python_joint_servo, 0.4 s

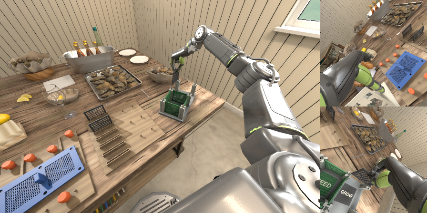R joints 92 50 -76 53 101 -69 -39, 635 -391 213, 8 -5 -100, 78 62 3, 0, tips 14 39 124, 24 53 125, 5 53 125, -10 42 56, -22 42 51. L joints 112 93 -71 118 -87 93 -154, 354 413 323, 0 -1 -100, -100 0 0, 96, tips 15 12 123, 21 -106 124, 4 -106 125, -13 -107 122, -28 -104 102. Torso joints 334. Base. Camera 96 -34 545, 64 -30 -71, -42 -91 0
right.servo_j([1.603, 0.870, -1.326, 0.920, 1.767, -1.205, -0.685])
right.gripper.move(0.000)
right.move_thumb(0.014, 0.039, 0.124)
right.move_index(0.024, 0.053, 0.125)
right.move_middle(0.005, 0.053, 0.125)
right.move_ring(-0.010, 0.042, 0.056)
right.move_little(-0.022, 0.042, 0.051)
left.servo_j([1.958, 1.617, -1.235, 2.060, -1.521, 1.625, -2.693])
left.gripper.move(0.096)
left.move_thumb(0.015, 0.012, 0.123)
left.move_index(0.021, -0.106, 0.124)
left.move_middle(0.004, -0.106, 0.125)
left.move_ring(-0.013, -0.107, 0.122)
left.move_little(-0.028, -0.104, 0.102)
torso.move(0.334)
base.move(0.000, 0.000, 0.000)

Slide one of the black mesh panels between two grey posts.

right.servo_j([1.593, 0.937, -1.370, 1.135, 1.604, -1.077, -0.608])
right.move_thumb(0.016, 0.056, 0.117)
right.move_index(0.022, 0.045, 0.121)
right.move_middle(0.005, 0.043, 0.120)
